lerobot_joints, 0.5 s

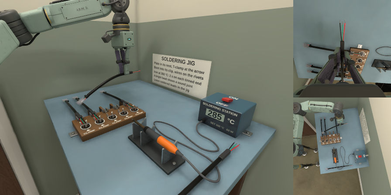R joints -74 104 75 97 -108 -102 -32, 683 184 147, 0 -4 -100, 7 -100 4, 10. Torso joints 590. Base. Camera 325 -343 283, 62 68 -38, 74 -68 0
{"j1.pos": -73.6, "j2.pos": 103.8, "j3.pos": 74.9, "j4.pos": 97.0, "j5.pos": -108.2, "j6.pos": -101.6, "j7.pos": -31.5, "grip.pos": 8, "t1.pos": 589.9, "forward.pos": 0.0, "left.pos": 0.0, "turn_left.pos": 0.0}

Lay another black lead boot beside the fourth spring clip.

{"j1.pos": -76.4, "j2.pos": 105.7, "j3.pos": 74.9, "j4.pos": 101.5, "j5.pos": -110.8, "j6.pos": -101.0, "j7.pos": -11.5, "grip.pos": 0, "t1.pos": 589.6, "forward.pos": 0.1, "left.pos": 0.2, "turn_left.pos": 0.0}
